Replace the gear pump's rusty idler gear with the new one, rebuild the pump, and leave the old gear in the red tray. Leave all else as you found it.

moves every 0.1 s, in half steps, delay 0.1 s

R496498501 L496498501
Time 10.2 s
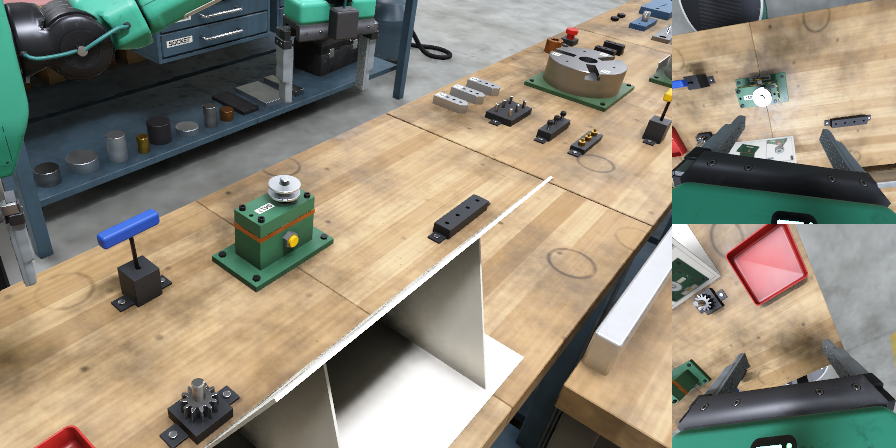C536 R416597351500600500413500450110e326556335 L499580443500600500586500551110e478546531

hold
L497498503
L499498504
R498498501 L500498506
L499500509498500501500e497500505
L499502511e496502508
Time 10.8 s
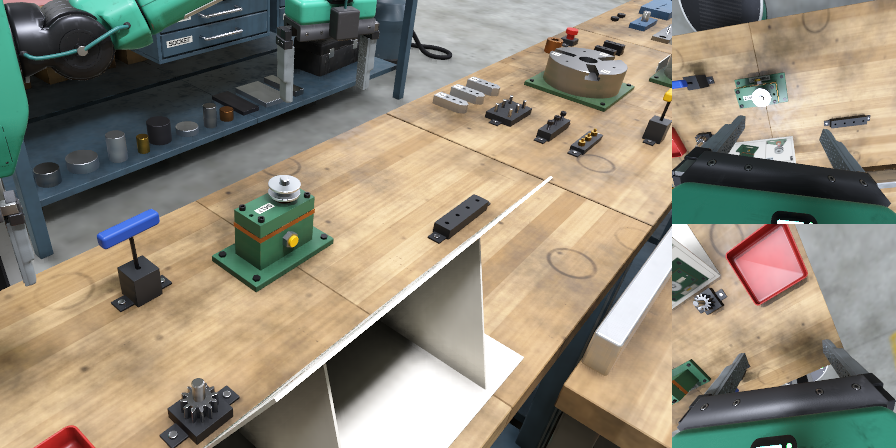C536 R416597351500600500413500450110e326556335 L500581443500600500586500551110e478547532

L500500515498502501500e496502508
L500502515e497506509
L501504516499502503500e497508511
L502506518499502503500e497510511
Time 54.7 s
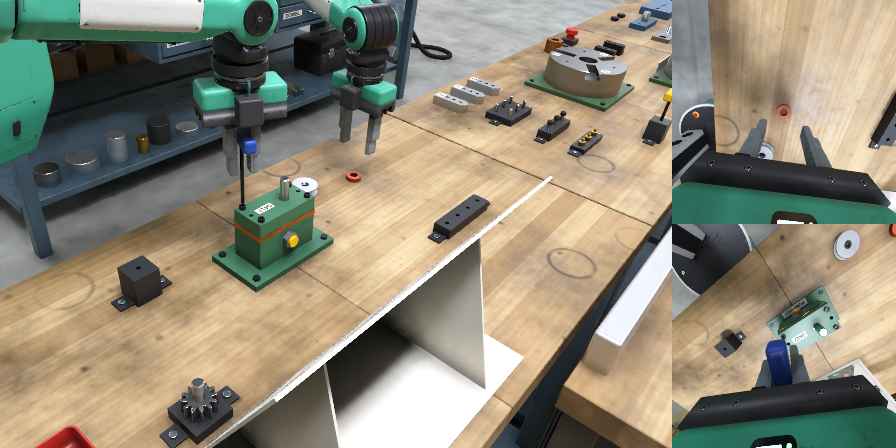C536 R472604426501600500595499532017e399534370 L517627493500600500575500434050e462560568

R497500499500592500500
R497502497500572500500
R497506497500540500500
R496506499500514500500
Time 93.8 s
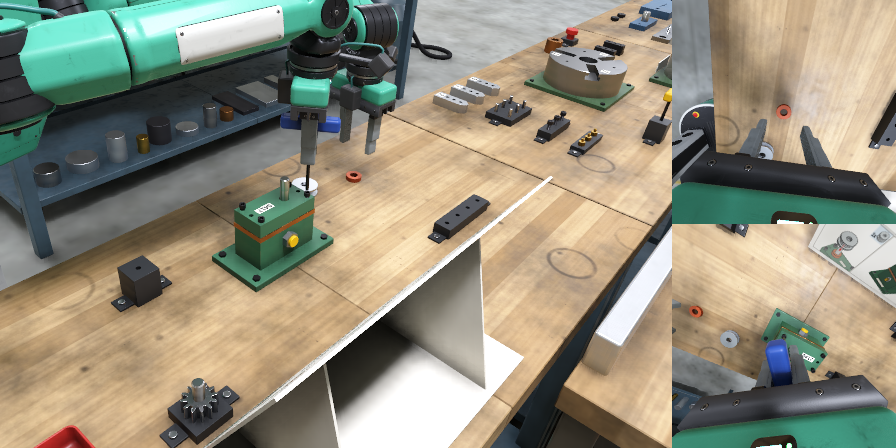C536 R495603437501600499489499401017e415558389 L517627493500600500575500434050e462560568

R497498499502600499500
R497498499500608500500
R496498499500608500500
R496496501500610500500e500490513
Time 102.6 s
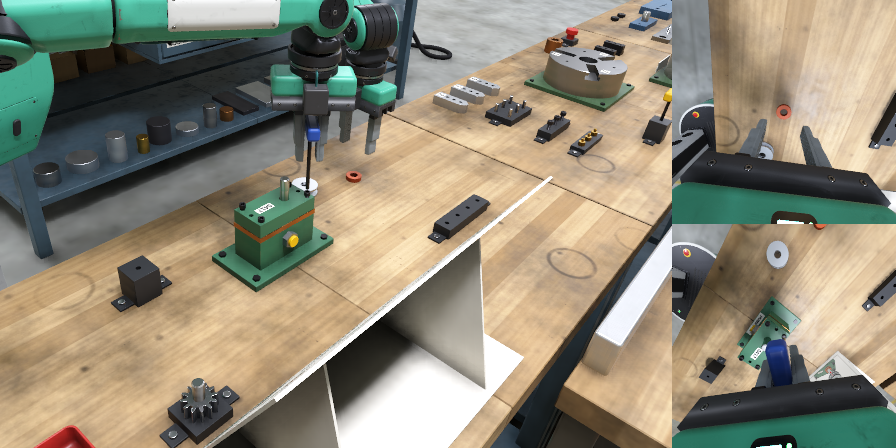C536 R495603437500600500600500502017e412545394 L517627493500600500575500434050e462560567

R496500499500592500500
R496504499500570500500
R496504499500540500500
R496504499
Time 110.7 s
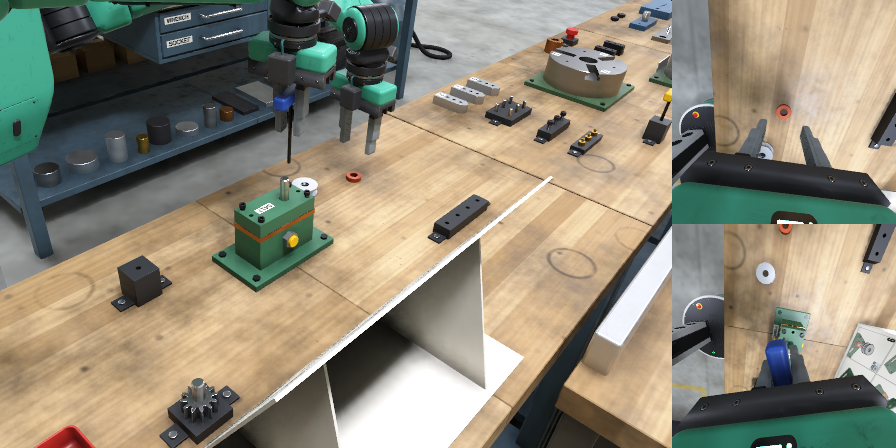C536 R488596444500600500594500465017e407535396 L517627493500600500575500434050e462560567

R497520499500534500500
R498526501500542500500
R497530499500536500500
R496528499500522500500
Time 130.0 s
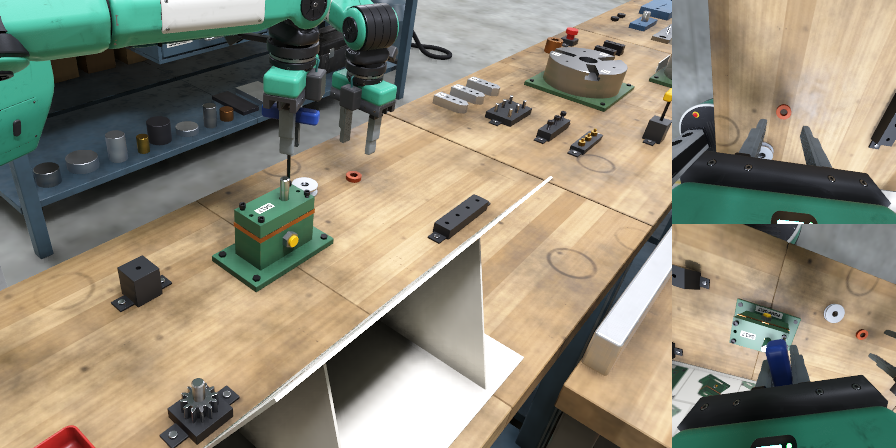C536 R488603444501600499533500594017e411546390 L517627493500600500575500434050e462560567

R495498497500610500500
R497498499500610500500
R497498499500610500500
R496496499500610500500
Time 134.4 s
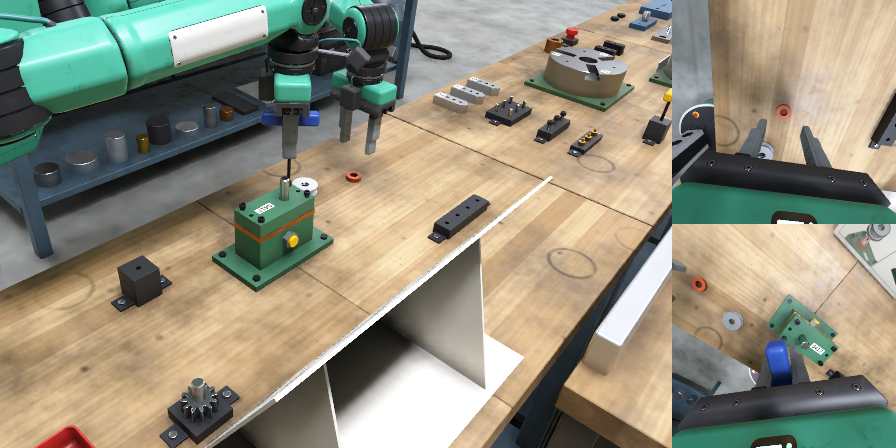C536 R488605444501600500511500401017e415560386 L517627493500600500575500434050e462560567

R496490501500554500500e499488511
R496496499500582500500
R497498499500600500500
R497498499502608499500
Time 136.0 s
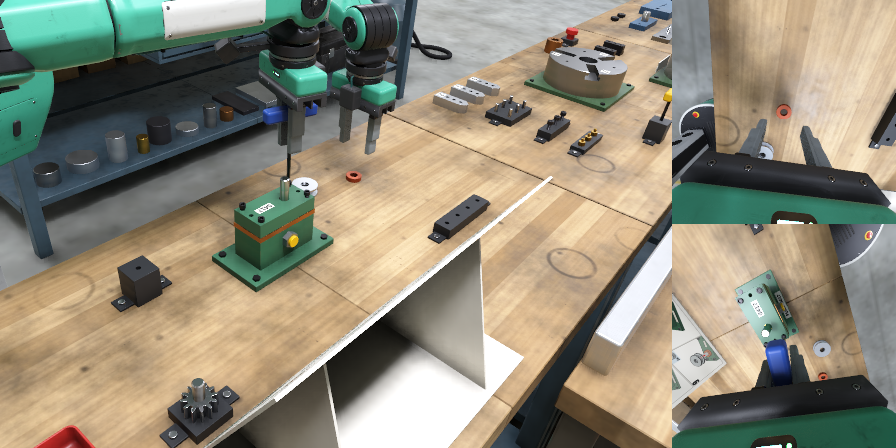C536 R488603444500600500454501589017e412549389 L517627493500600500575500434050e462560568

R496496499500608500500
R496498499499608498500
R495496497499610498500e496480514
R497498497500610500500
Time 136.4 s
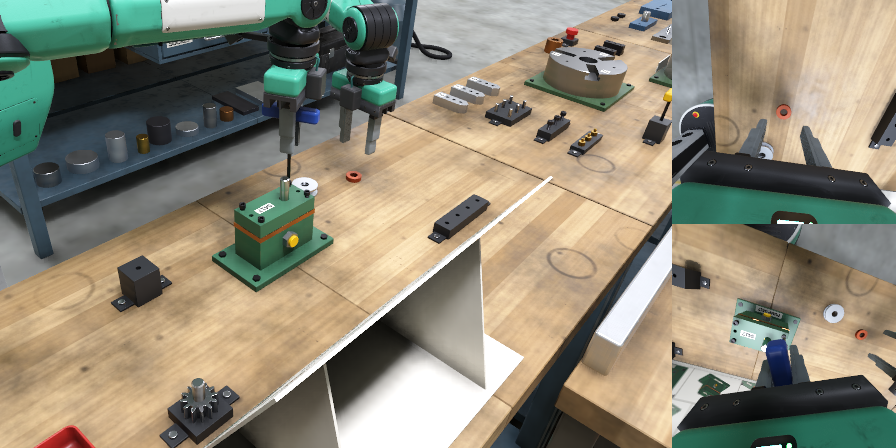C536 R488603444500600499533500594017e411546390 L517627493500600500575500434050e462560567

R497498499500610500500
R497498499500610500500
R496496499500610500500
R496496499500610500500
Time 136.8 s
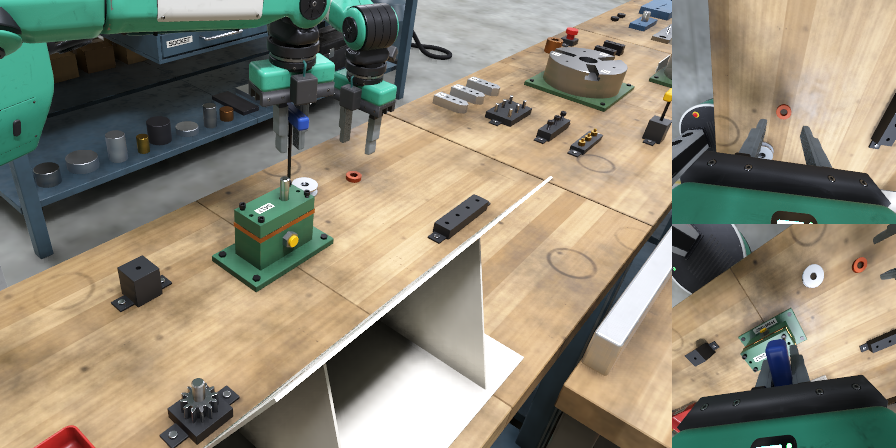C536 R488603444500600500591500541017e410542392 L517627493500600500575500434050e462560567

R496498499500606500500
R497500499500590500500
R496504499500572500500
R496506499500542500500
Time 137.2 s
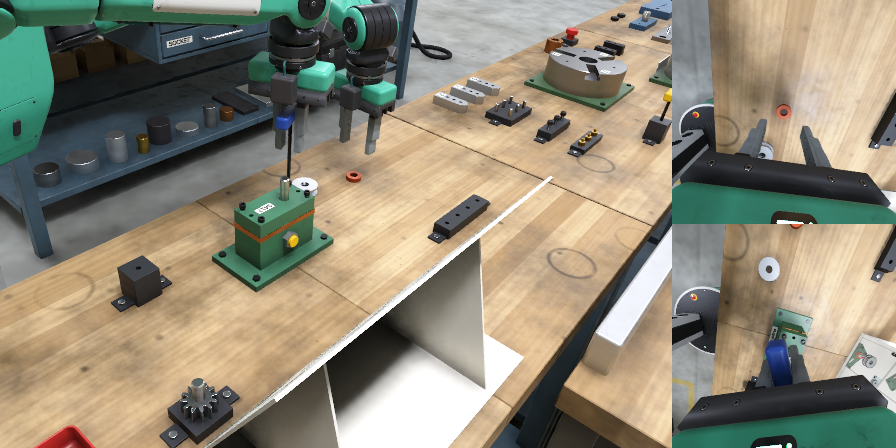C536 R488603444500600500595500468017e409538395 L517627493500600500575500434050e462560567

R497504499
R497504499
R497506499
hold
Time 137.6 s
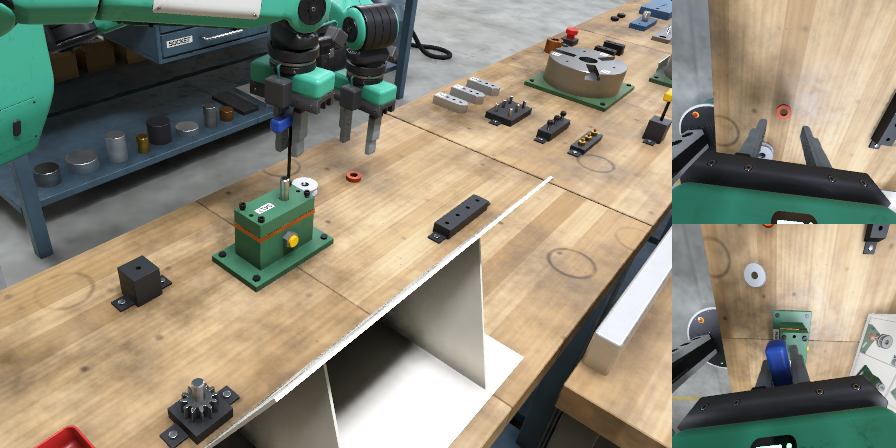C536 R488605444500600500587500451017e409538396 L517627493500600500575500434050e462560567

hold
R496500499499474498500
R496500499500446500500
R497500499500420500500e507518496
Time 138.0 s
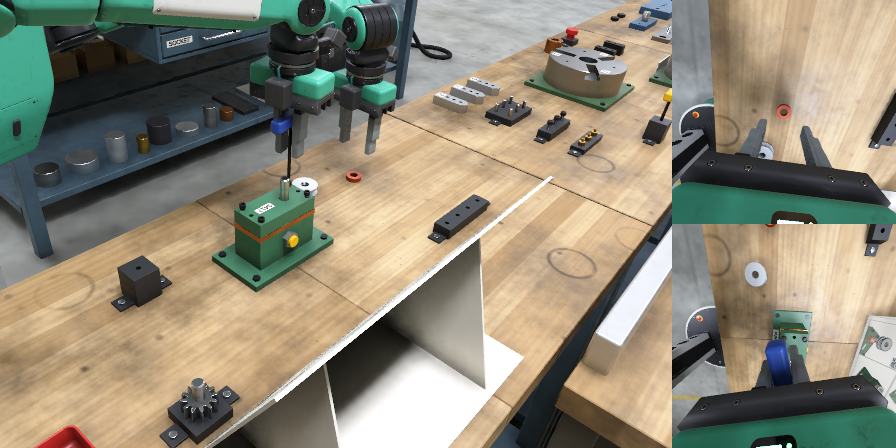C536 R488605444501600499590499457017e409538395 L517627493500600500575500434050e462560567

R497500499500402500500
R497500499500394500500
R497500499500392500500
R497500499502392499500
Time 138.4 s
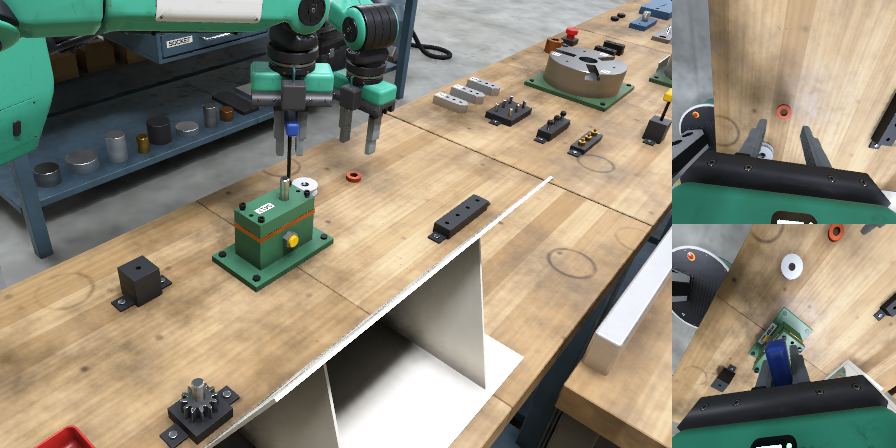C536 R488605444500600499597500522017e410541393 L517627493500600500575500434050e462560567

R497500499502394499500
R497500499500392500500
R497500499500392500500
R497500499500392500500
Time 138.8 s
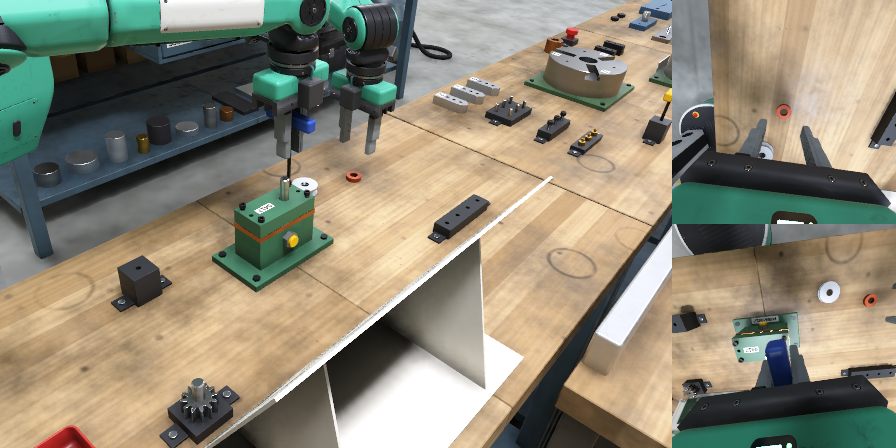C536 R488605444500600499553500585017e411546390 L517627493500600500575500434050e462560567

R497498499502392499500
R497498499502392499500e506516498
R496498499500394500500
R496498501500394500500
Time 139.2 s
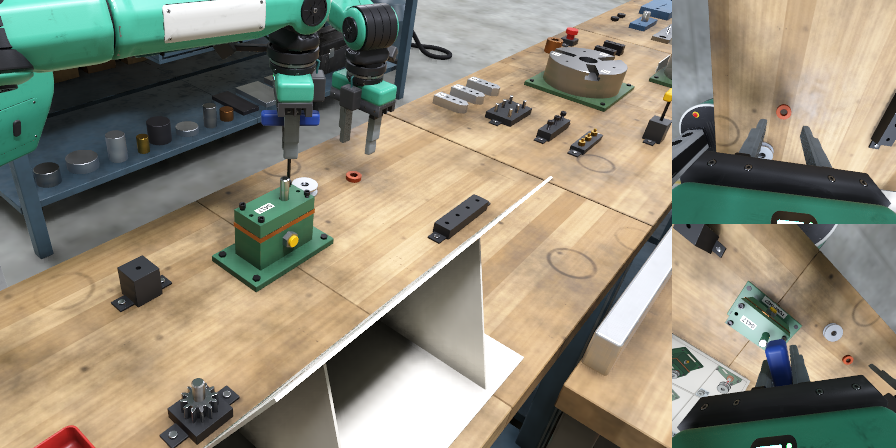C536 R488605444500600500476500597017e412549388 L517627493500600500575500434050e462560567

R496498499500394500500
R496498499500392500500
R496498499502392499500
R497498499501394502500
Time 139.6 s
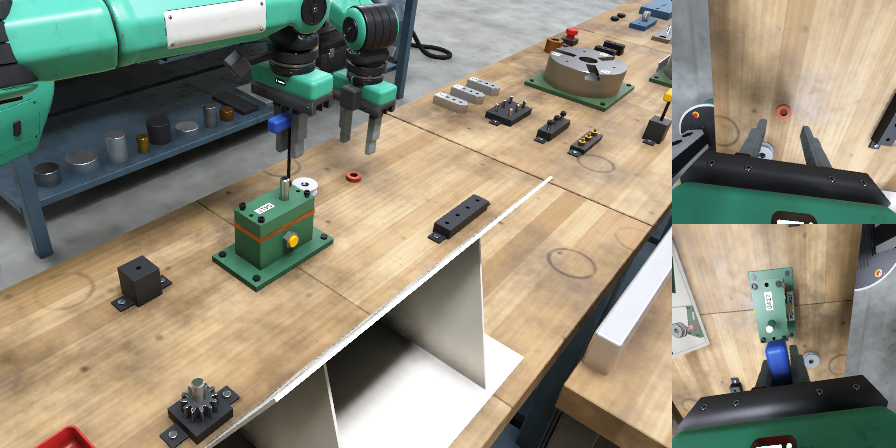C536 R488605444501600499414501551017e413552387 L517627493500600500575500434050e462560568

R497498499500394500500
R496498499500392500500
R496498499500394500500
R496498499500394500500
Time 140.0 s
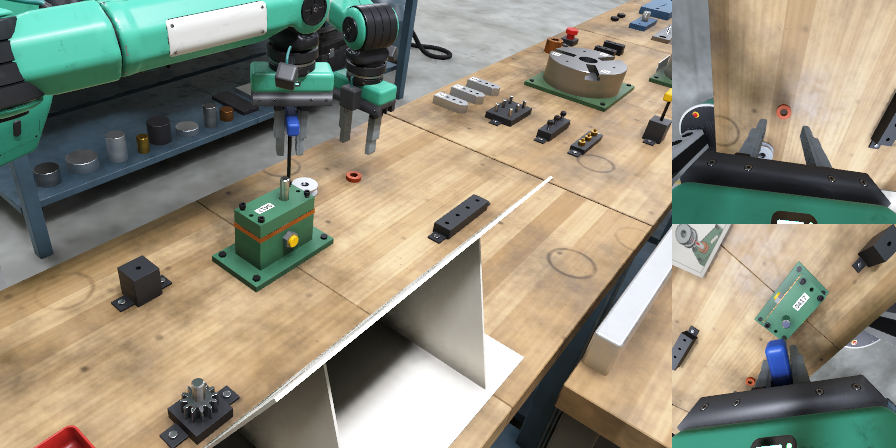C536 R488605444501600500403501475017e414556386 L517627493500600500575500434050e462560568

R496498499500394500500
R497498499500394500500
R497498499500392500500e504508507
R496498499500392500500
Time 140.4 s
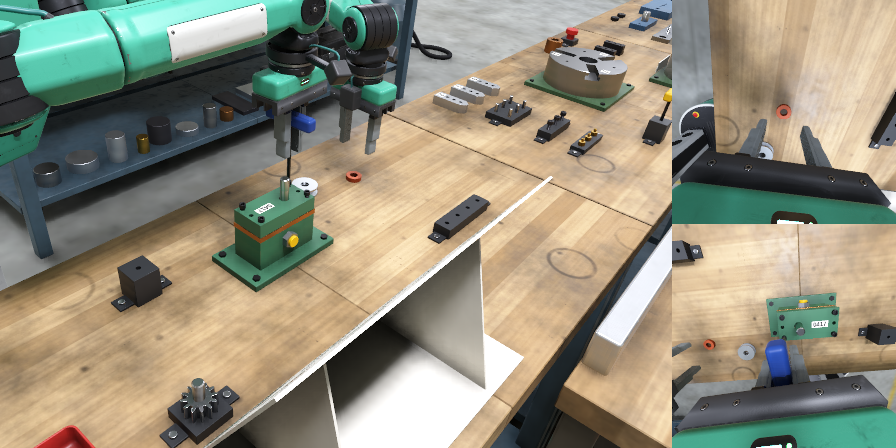C536 R488605444501600500449500414017e415558386 L517627493500600500575500434050e462560568

R496498499500396500500
R497498499500410500500
R497498499500434500500
R496490499500478500500
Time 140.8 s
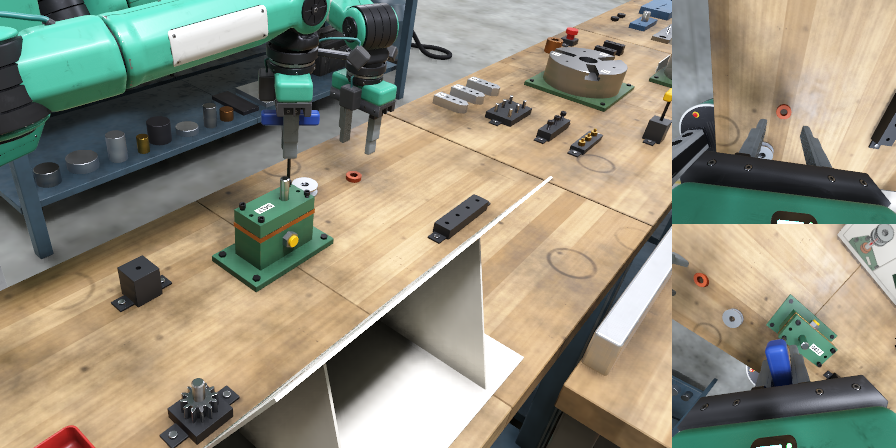C536 R488605444500600500521500402017e415560386 L517627493500600500575500434050e462560568

R496480499500518500500
R498476501500538500500
R498474501500546500500
R497466499500564500500
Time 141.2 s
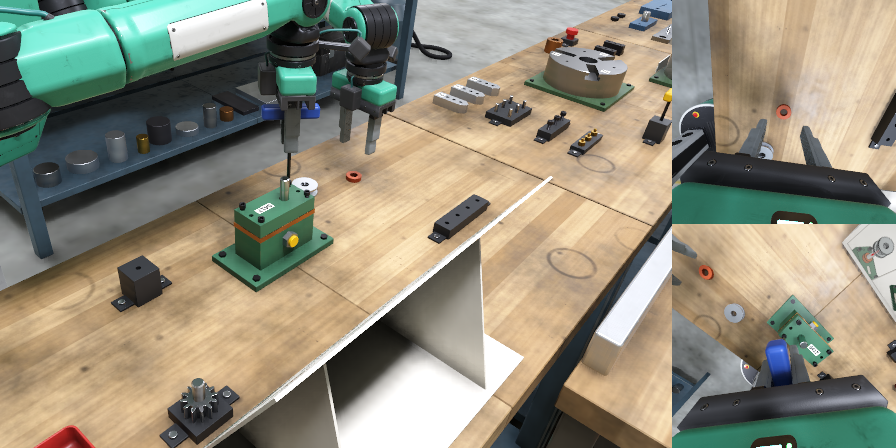C536 R488602444500600500518500402017e415558387 L517627493500600500575500434050e462560568

R497458497499584498500
R494464494500596500500
R492478488500600500500
R492490482500602500500
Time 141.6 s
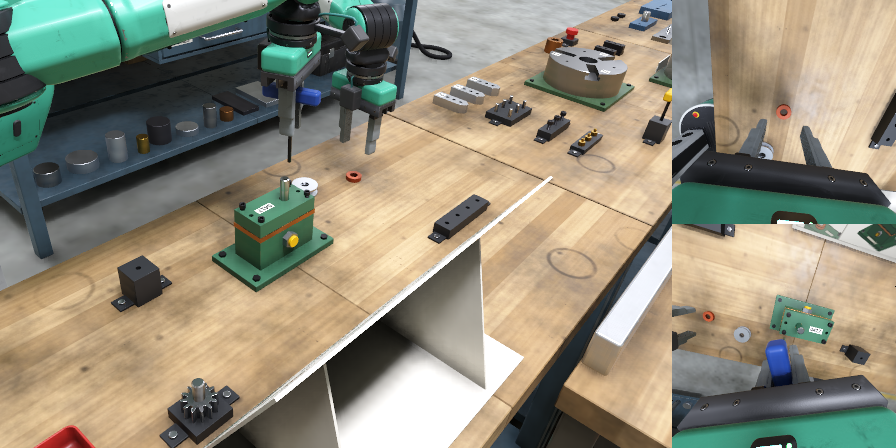C536 R487595444500600500462500407017e414554388 L517627493500600500575500434050e462560568

R491498480500604500500
R491500480500604500500e492486488
R490498480500604500500
R490498480499604498500
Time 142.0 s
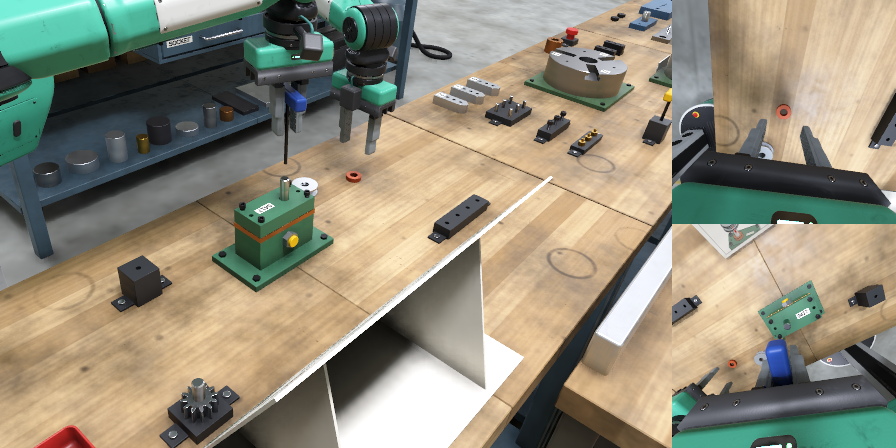C536 R486595440500600500409500459017e412551385 L517627492500600500575500434050e462560567

R490500480500604500500
R491498480500604500500
R492498482500604500500
R490500480499604498500
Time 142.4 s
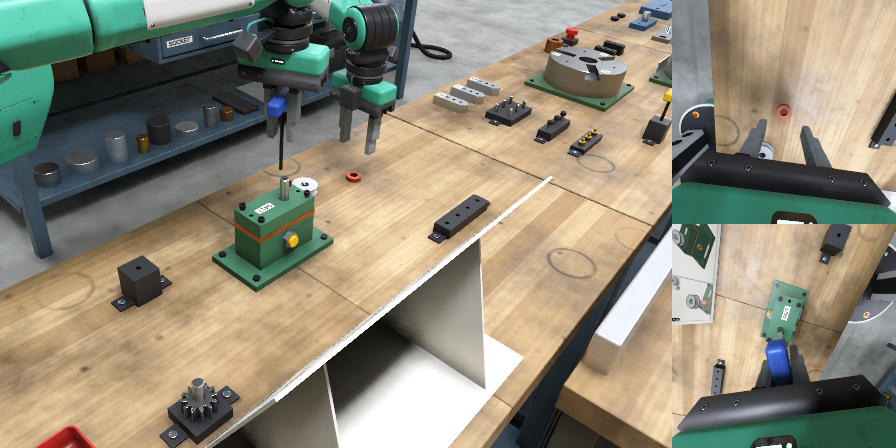C536 R485595436500600500406500534017e410547381 L517627493500600500575500434050e462560568

R490500480499604498500e489482491
R490498480500604500500e487480494
R491498480500604500500
R491500480500606500500
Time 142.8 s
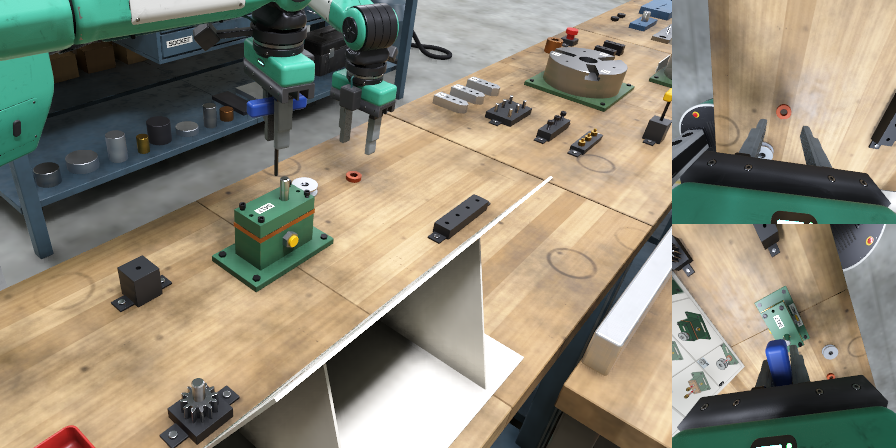C536 R484595432500600499456501590017e407543378 L517627493500600500575500434050e462560568

R491500480500604500500
R490498480500604500500
R490498480500604500500
R490498480499604498500
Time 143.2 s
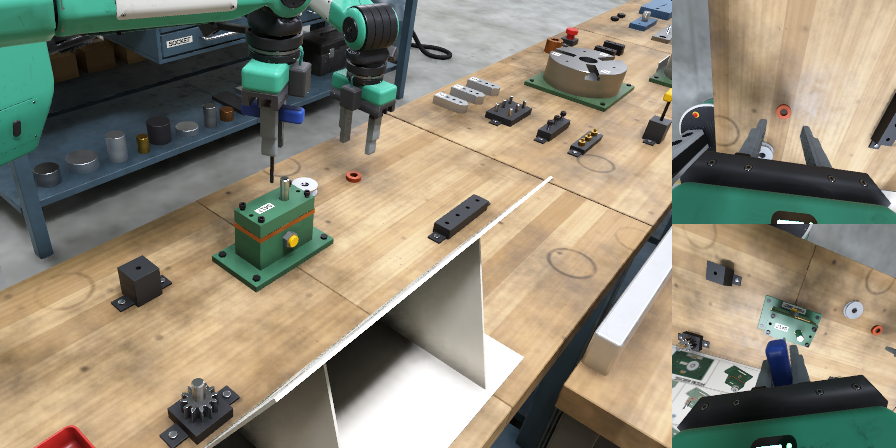C536 R482595428500600500531500595017e404539376 L517627493500600500575500434050e462560568

R491500480500604500500e489476504
R491498480500604500500
R490498482500602500500
R490500482500598500500
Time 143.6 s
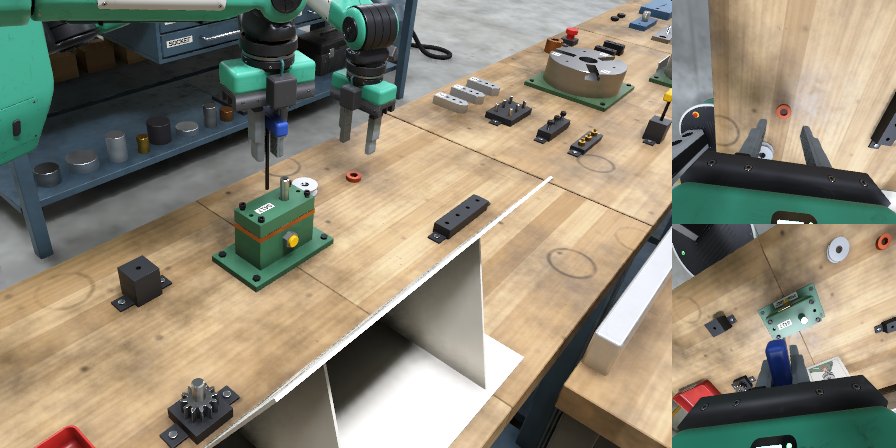C536 R481596423500600500589500546017e401533376 L517627493500600500575500434050e462560568

R492500482500592500500
R493498485500570500500
R494496489500548500500
R496498495500524500500
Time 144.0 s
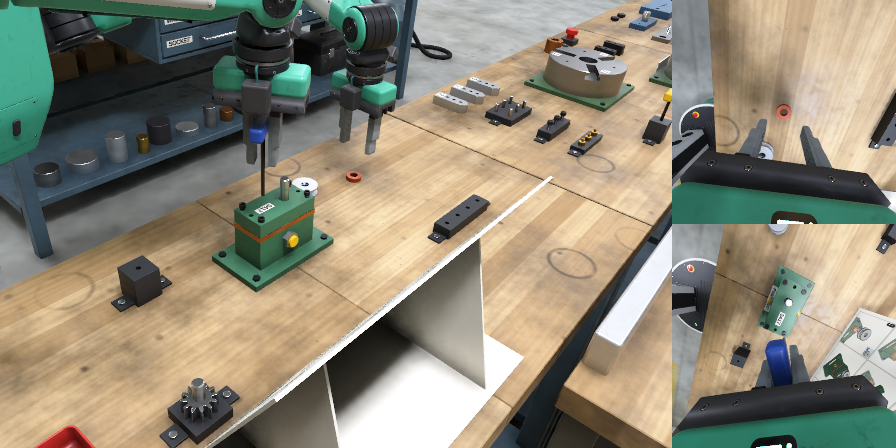C536 R480596420500600500599500484017e398529376 L517627493500600500575500434050e462560568

hold
R496498499
R496498499500500500500
hold
hold
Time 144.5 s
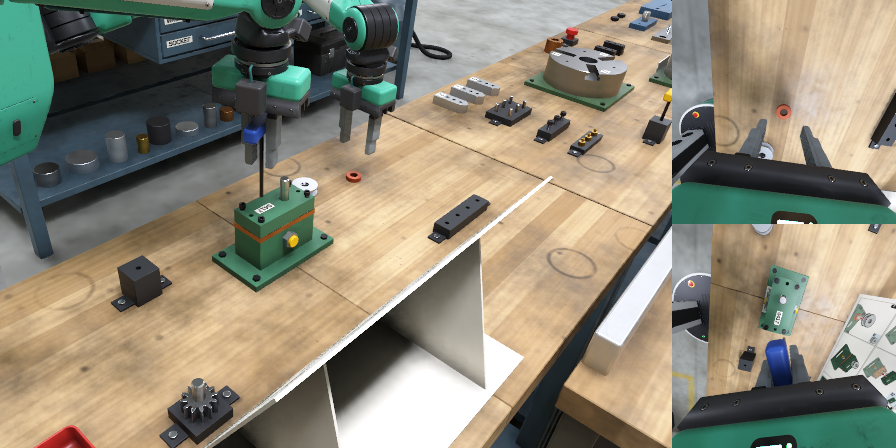C536 R480596420500600500596500473017e398528376 L517627493500600500575500434050e462560568

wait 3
R497502499500508500500
R497506499500518500500
R496514499499530498500
R496518499499538498500
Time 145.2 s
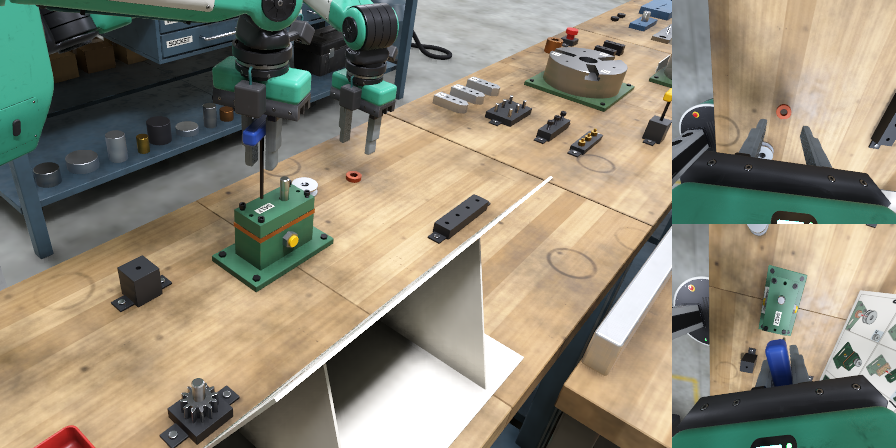C536 R480597419500600500594500467017e398528377 L517627493500600500575500434050e462560568

R496520499500540500500
R496520499502538499500
R496522499502526499500
R496520499500514500500
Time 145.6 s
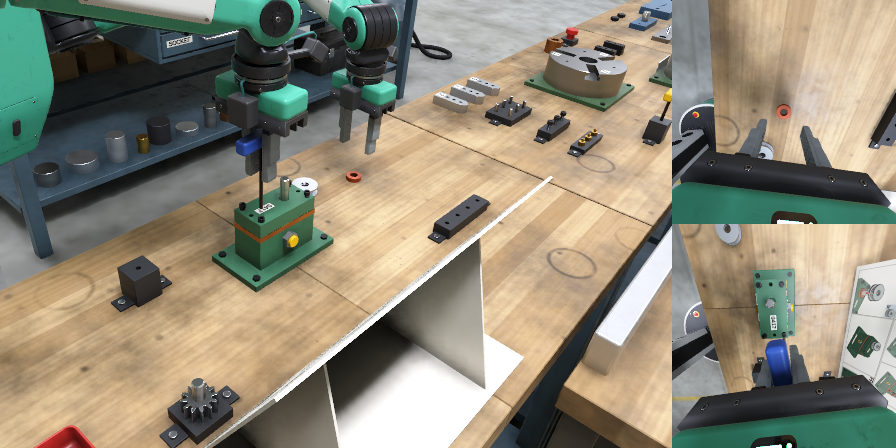C536 R479602420500600500581500442017e398527378 L517627493500600500575500434050e462560568

R496518499
R497514499
R497506499
hold
